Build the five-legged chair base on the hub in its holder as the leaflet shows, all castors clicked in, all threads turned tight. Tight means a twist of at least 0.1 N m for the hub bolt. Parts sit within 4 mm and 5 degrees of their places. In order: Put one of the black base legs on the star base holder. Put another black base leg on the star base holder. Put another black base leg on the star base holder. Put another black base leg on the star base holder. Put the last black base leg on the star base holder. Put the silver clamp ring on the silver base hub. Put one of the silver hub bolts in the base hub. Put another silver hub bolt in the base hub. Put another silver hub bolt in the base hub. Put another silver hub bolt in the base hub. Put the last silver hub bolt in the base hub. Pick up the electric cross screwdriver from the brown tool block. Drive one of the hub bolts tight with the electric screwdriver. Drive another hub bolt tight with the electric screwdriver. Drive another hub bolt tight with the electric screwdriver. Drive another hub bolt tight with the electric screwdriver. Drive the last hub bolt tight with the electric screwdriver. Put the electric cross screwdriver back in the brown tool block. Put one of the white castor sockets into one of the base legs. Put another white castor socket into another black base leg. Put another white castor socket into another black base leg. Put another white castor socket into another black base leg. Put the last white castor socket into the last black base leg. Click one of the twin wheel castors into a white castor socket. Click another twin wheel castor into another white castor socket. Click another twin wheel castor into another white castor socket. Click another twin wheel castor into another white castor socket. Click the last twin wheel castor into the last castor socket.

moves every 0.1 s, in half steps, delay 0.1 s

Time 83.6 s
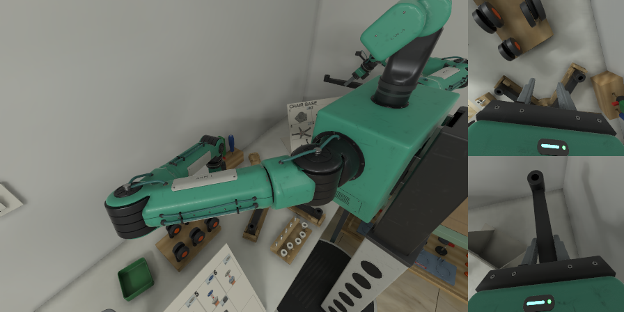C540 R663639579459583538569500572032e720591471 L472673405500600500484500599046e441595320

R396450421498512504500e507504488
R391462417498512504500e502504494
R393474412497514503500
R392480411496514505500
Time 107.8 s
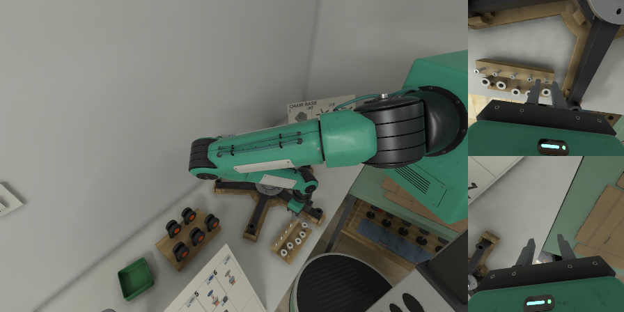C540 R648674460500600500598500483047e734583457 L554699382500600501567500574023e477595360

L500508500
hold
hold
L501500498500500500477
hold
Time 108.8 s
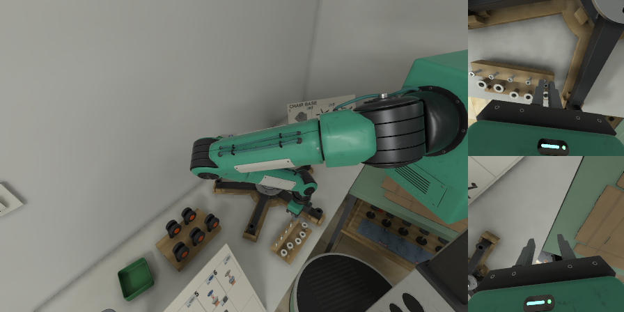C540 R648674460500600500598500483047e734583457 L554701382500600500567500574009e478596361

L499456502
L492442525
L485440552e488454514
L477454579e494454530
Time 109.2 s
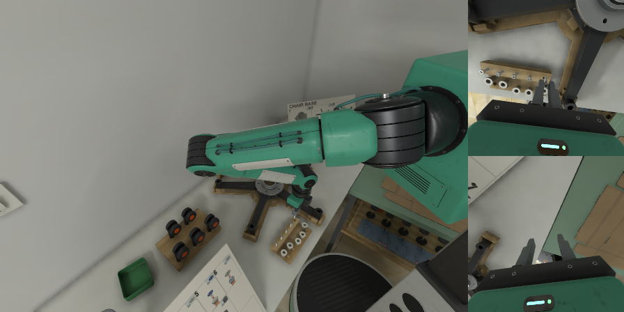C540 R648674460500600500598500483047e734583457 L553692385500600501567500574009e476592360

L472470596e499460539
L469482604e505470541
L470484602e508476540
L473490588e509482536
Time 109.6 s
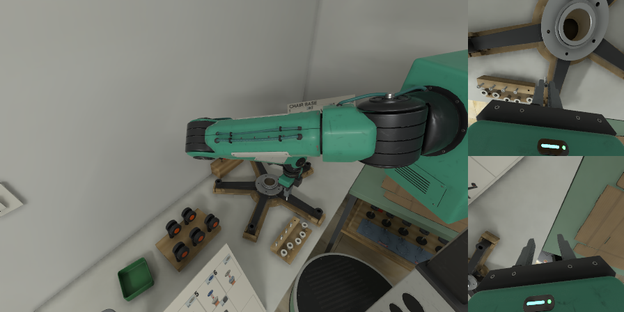C540 R648674460500600500598500483047e734583457 L547686405500600500567500574009e476584366

L477494573e512488535
L485504548502500501500
L491508529
L497506512
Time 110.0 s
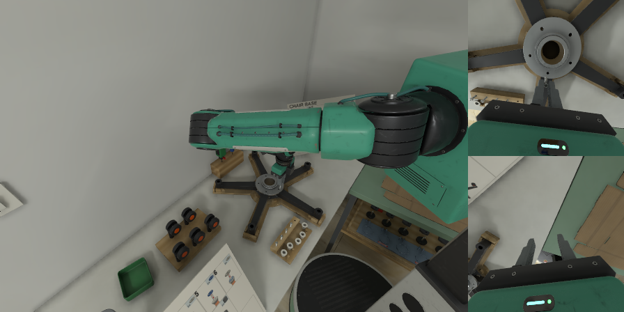C540 R648674460500600500598500483047e734583457 L543686419500600500567500574009e478581373

L498502504
hold
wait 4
L501500498
L501506498
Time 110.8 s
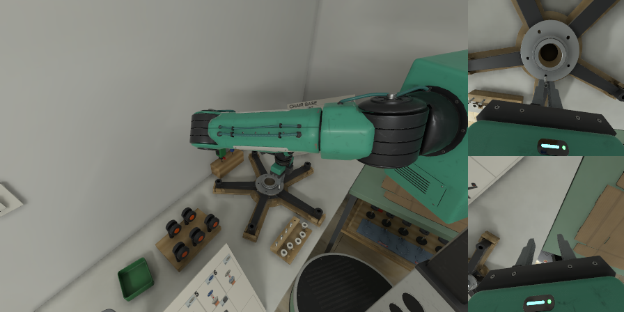C540 R648674460500600500598500483047e734583457 L542687420500600501567500574009e478582373

L498510499
L499510497
L501510498
L501510498
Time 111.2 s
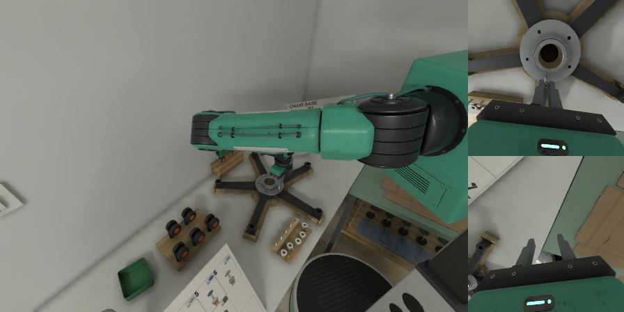C540 R648674460500600500598500483047e734583457 L542689420500600501567500574009e478583373

L501512498
L501512498
L501510498
L501510498
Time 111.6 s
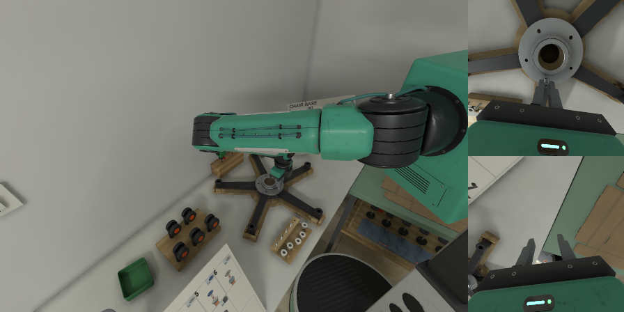C540 R648674460500600500598500483047e734583457 L542692420500600501567500574009e479585374

L501510498
L501510498
L501510498
L501510498
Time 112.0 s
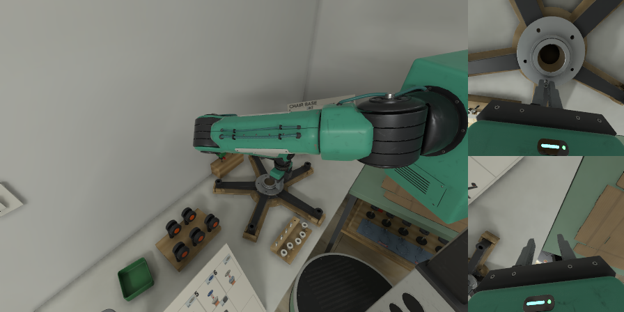C540 R648674460500600500598500483047e734583457 L542694420500600501567500574009e480586374

L501510498
L501510498
L501508498
L501504498
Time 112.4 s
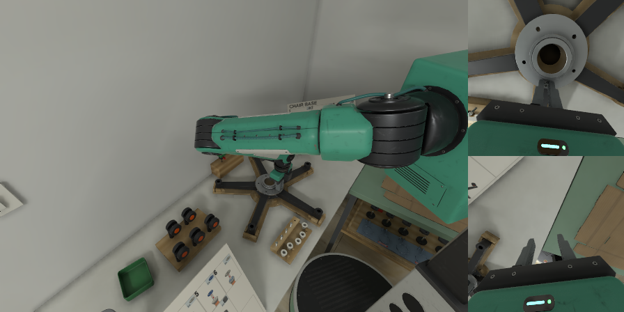C540 R648674460500600500598500483047e734583457 L542696420500600501567500574009e480588375

hold
hold
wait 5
L501498498500500500513
hold
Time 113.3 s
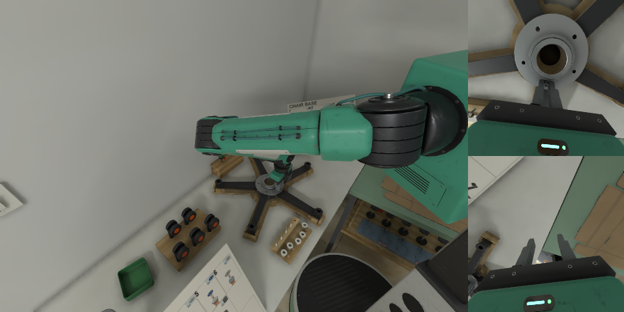C540 R648674460500600500598500483047e734583457 L542697420500600501567500574009e480588375

hold
hold
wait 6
L500484494500502500500
L503472482500508500500
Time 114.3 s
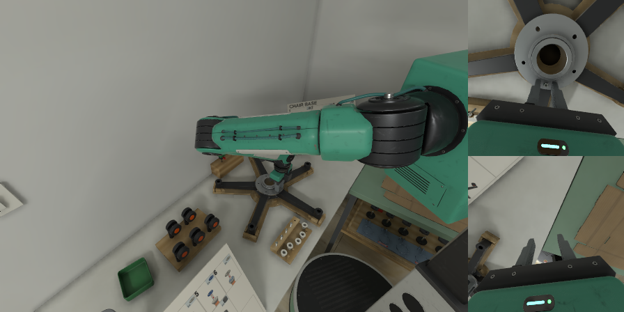C540 R648674460500600500598500483047e734583457 L542697420500600501567500574022e480588375

L507472451500520500500
L511480418500532500500
L516488396500540500500e482490460
L517492388500544500500
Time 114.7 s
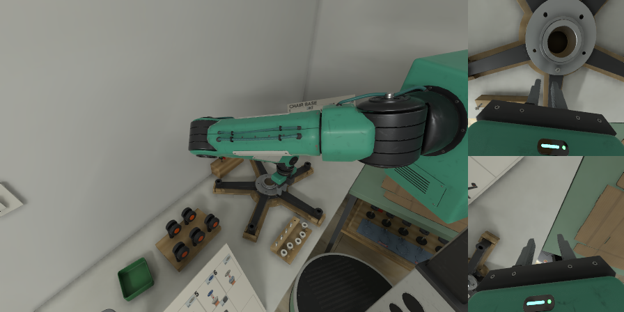C540 R648674460500600500598500483047e734583457 L544692408500600501578500562022e477585369

L518496386498546499500e485510442
L518500386498544499500e486518434
L515504400498538499500e488520435
L511506418500532500500e494518450
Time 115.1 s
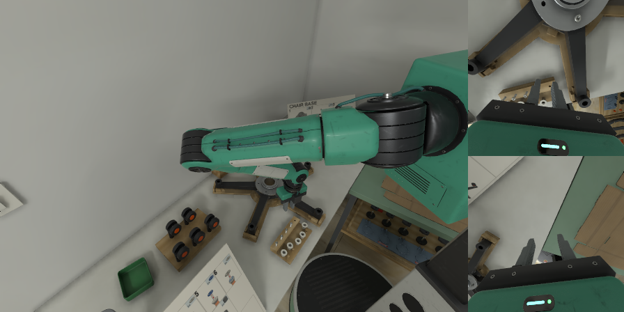C540 R648674460500600500598500483047e734583457 L547691385500600501594499534022e474587357

L507512445500522500500
L506516468500512500500
L503512486
hold
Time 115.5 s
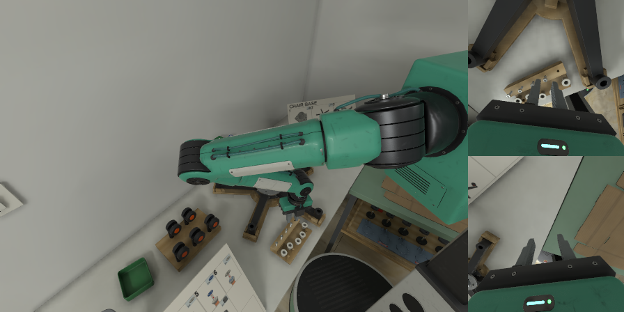C540 R648674460500600500598500483047e734583457 L548694375501600501598499521022e473590350

hold
hold
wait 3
L498516499
L498532499
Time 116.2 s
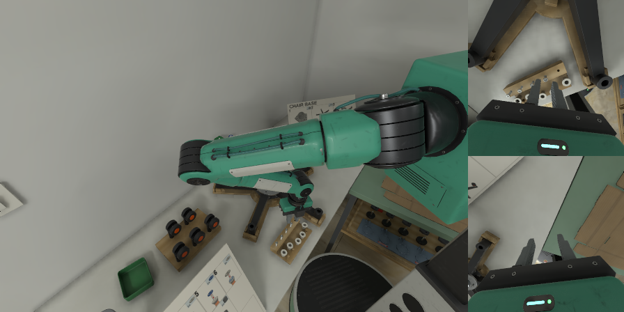C540 R648674460500600500598500483047e734583457 L548695375501600500598499521022e473590350

L499532497
L501520498500502500500
hold
L501502498
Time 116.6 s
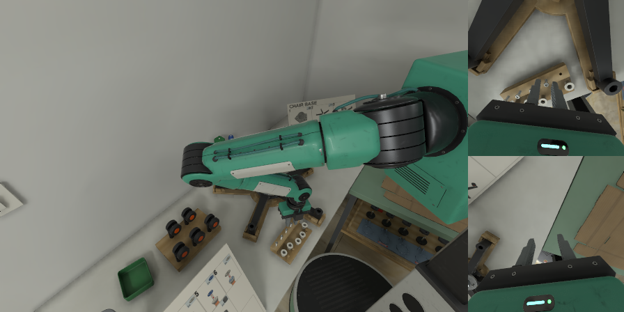C540 R648674460500600500598500483047e734583457 L548700375501600500598499521022e474593351

hold
L501500498500500500477
hold
hold
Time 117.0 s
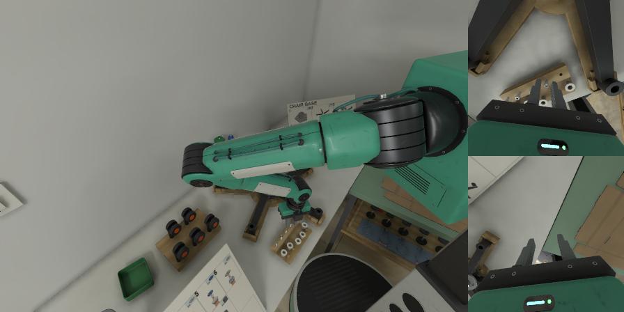C540 R648674460500600500598500483047e734583457 L548701375501600500598499521010e475593351

hold
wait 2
L503474499
L500450506
L489438539e489458506
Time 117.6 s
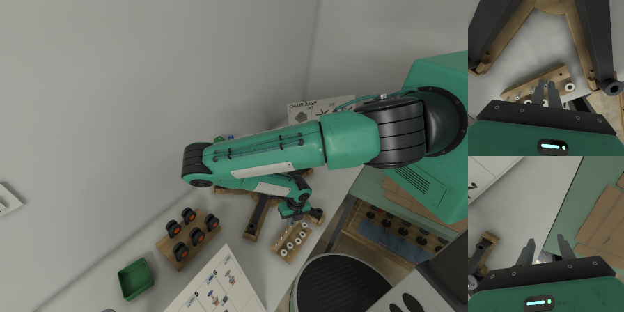C540 R648674460500600500598500483047e734583457 L548699375501600500598499521009e474593351

L480444576e493456527
L472452605e498458542
L469460615e503466546
L467462618e506468550
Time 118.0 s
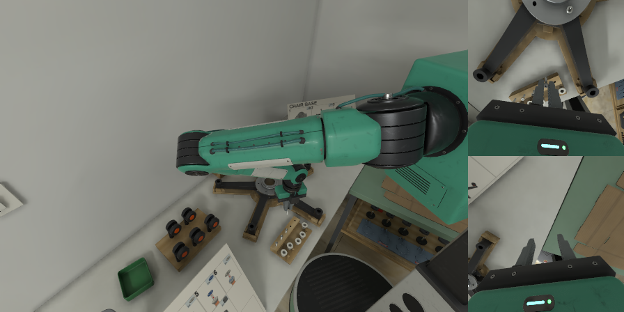C540 R648674460500600500598500483047e734583457 L544688389501600500598499521009e472584354

L467464618e511472554
L466466620
L466468620
L466476622
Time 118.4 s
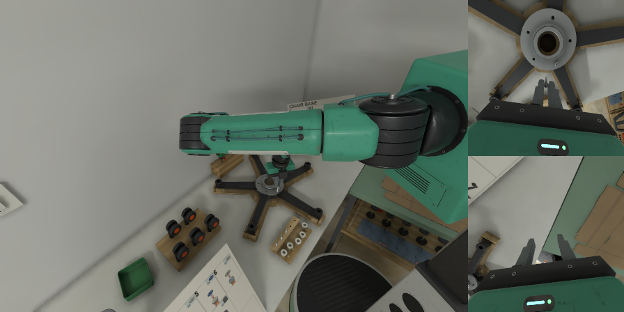C540 R648674460500600500598500483047e734583457 L537681414501600500598500521009e474578364

L465488618e523492561
L473514595e527504561
L482536566
L491544533501500503500
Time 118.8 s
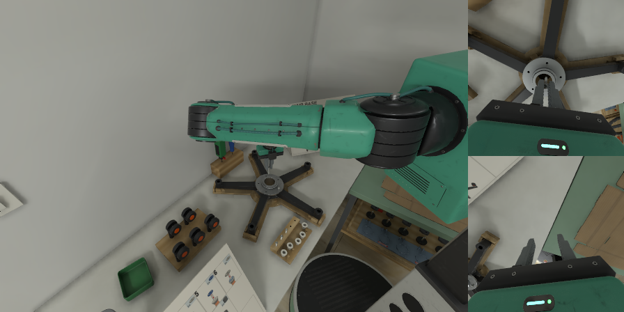C540 R648674460500600500598500483047e734583457 L530679438501600499598499521009e478576376

L496536509
L499520497
L500506496
L502500496
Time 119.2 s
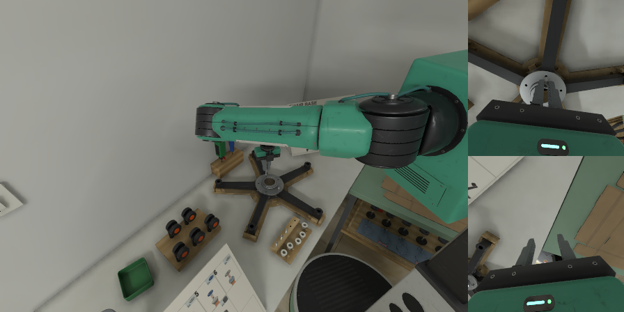C540 R648674460500600500598500483047e734583457 L529686442500600500598500521009e481580380

hold
hold
hold
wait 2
L502498496506500502500
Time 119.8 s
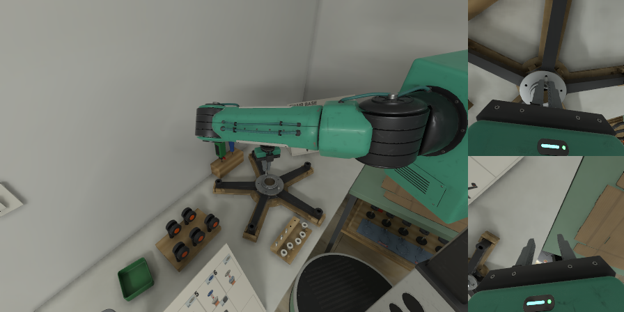C540 R648674460500600500598500483047e734583457 L529687442500600500598500521009e481581380

L502498496511500505500
L502498496509500504500
hold
hold
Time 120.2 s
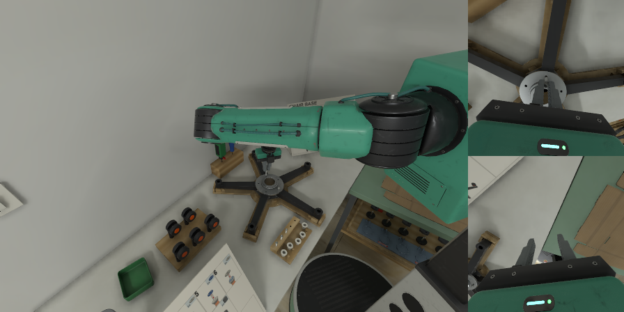C540 R648674460500600500598500483047e734583457 L529687442498600505598501521009e480581378

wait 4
L501500498
L501506498
L501510498
L501510498
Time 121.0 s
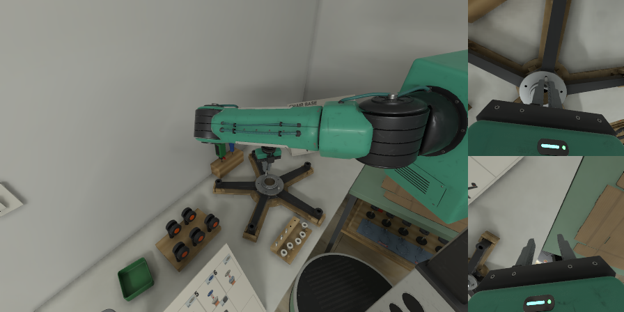C540 R648674460500600500598500483047e734583457 L529687442498600505598501521009e480581379

L501510498
L501510498
L502512496
L501512498
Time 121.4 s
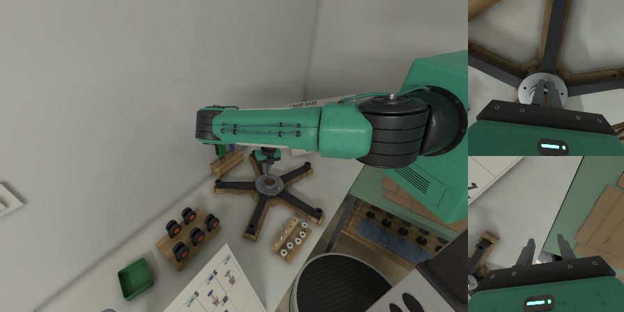C540 R648674460500600500598500483047e734583457 L529690442498600505598501521009e481582379

L501510498
L501508498
L501510498
L501510498
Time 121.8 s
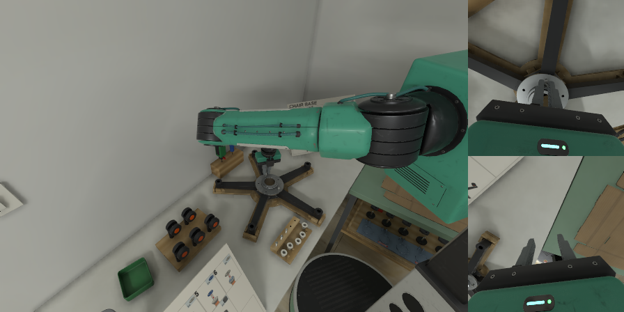C540 R648674460500600500598500483047e734583457 L529692442498600505598501521009e482584379

L501510498
L501510498
L501510498e506502511
L501510498
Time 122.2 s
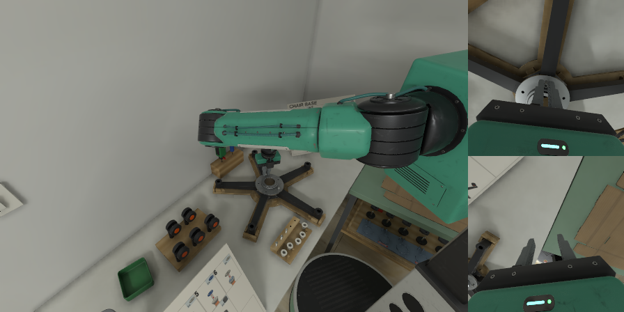C540 R648674460500600500598500483047e734583457 L529695442498600505598501521009e482585380

L501508498
hold
L501500498
hold
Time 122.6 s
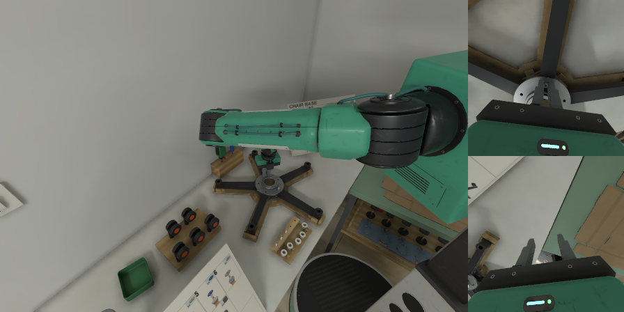C540 R648674460500600500598500483047e734583457 L529697442498600505598501521009e483586381

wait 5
L501498498500500500513
hold
hold
hold
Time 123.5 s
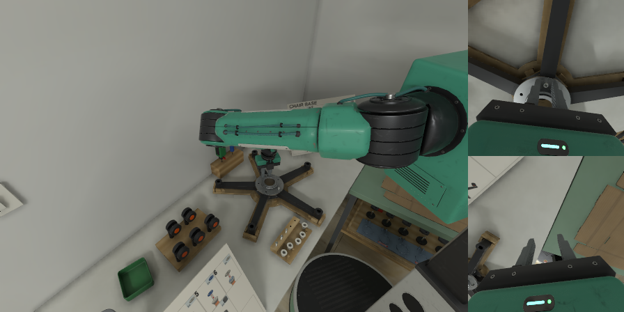C540 R648674460500600500598500483047e734583457 L529697442498600505598501521022e483586381

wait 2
L503482493500502500500
L503466482500504500500
L509462450500512500500
L517470414498520499500
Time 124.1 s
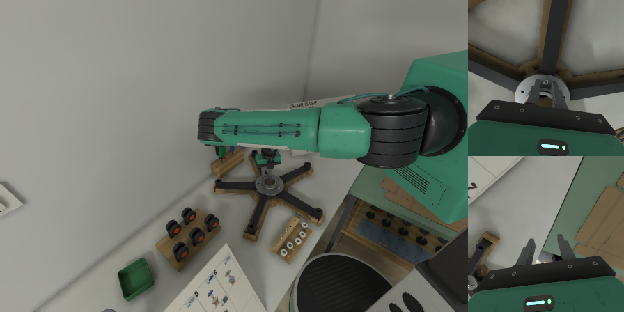C540 R648674460500600500598500483047e734583457 L529694440498600505598501519022e482584379

L522480388498526499500e471482445
L521488379498528499500e475486445
L524496376496530498500e478492443
L524500376496530498500e482500443
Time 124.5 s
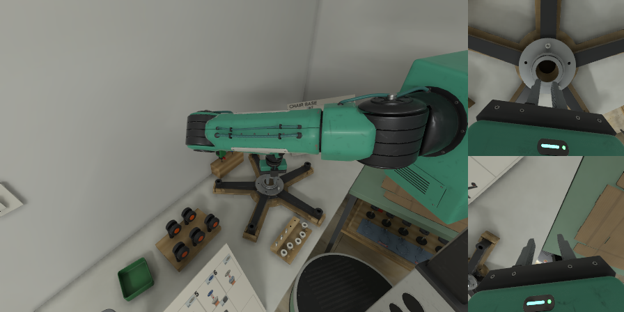C540 R648674460500600500598500483047e734583457 L533689420499600505600501502022e476580368

L524502376496530498500e484508438
L524502376496530498500e486516428
L523506373496530500500
L521508379497528501500e492520428
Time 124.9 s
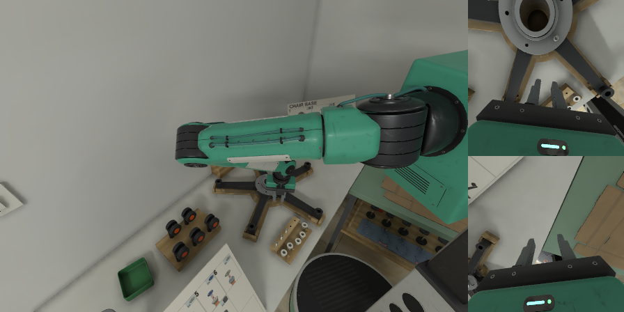C540 R648674460500600500598500483047e734583457 L538690394500600502598500481022e472582354

L519510393498526499500e495516438
L516512412498522499500e498512456
L512514442498514499500e503512477
L507518466497508501500e503516488
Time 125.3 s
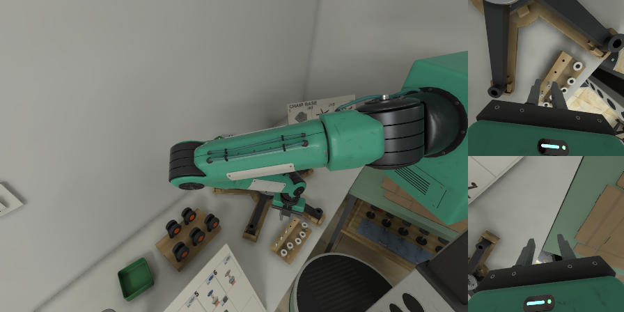C540 R648674460500600500598500483047e734583457 L542692372501600501593500463022e471585341

L503512486
L502504494
hold
hold
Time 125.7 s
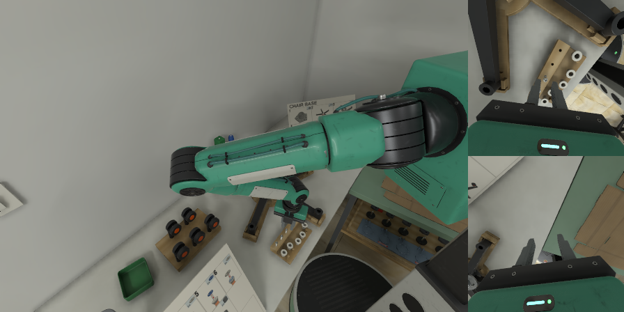C540 R648674460500600500598500483047e734583457 L542695368500600500591500459022e471587339

hold
L501500498
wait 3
L501516498
L500532500
L500532500
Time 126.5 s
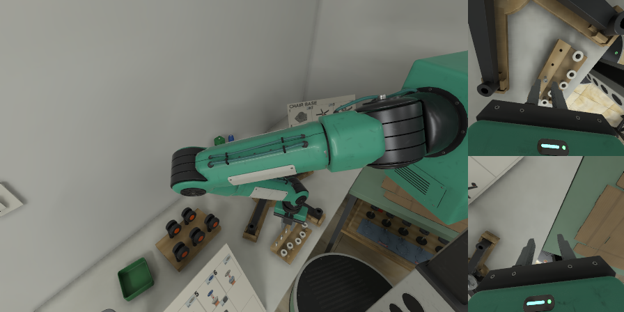C540 R648674460500600500598500483047e734583457 L542697368500600500591500459022e471588340

L498520499
L501508498
L501502498
hold
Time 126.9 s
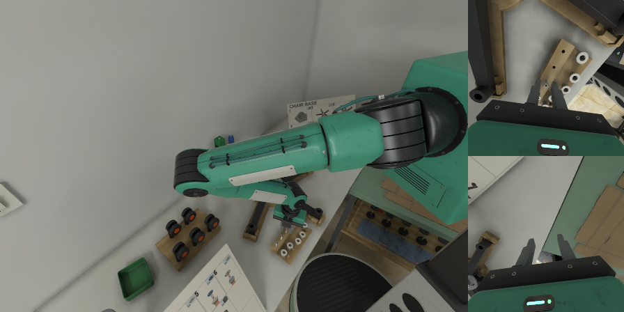C540 R648674460500600500598500483047e734583457 L542701368500600500591500459022e472591341

L501498498500500500477
hold
hold
hold
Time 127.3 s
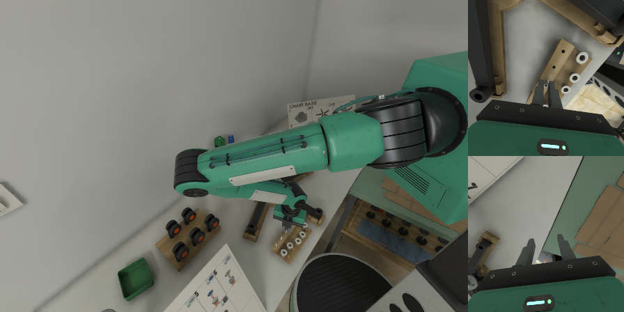C540 R648674460500600500598500483047e734583457 L542701368500600500591500459009e472590341

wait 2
L500474500
L500450506
L488444540
L475454578e494468521
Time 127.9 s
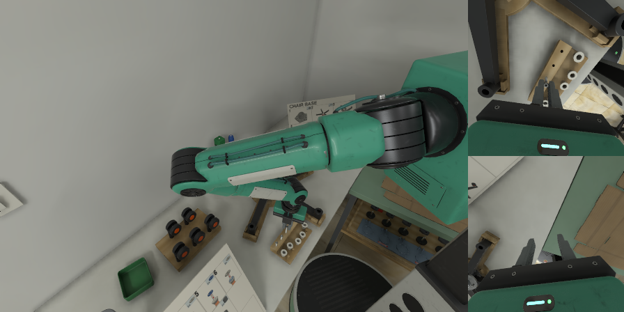C540 R648674460500600500598500483047e734583457 L542695369501600500591499459009e471588340

L465466607e497470544
L464474621e499474556
L462478625
L462482621
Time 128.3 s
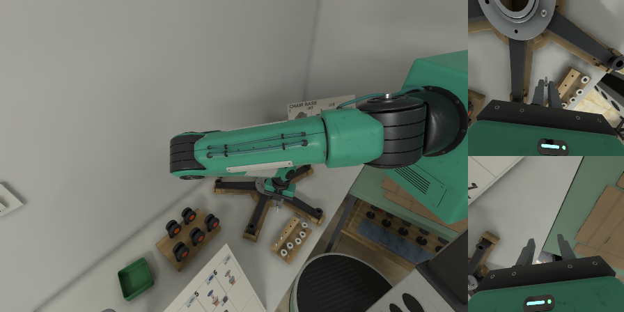C540 R648674460500600500598500483047e734583457 L534688392501600499591499459009e470582346

L466484605
L472490586
L480498561e508498538
L488506536e508500529
